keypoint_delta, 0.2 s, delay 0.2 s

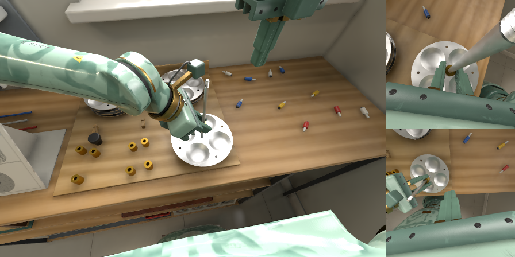R 117 163 258, 0 100 0, 94 0 33, 0. L 27 327 227, 57 79 21, 34 0 -94, 20. Base. Camera 437, 0 84 55, 100 0 0

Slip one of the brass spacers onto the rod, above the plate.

R500500500495500498504500501 L500544501505500486495500513
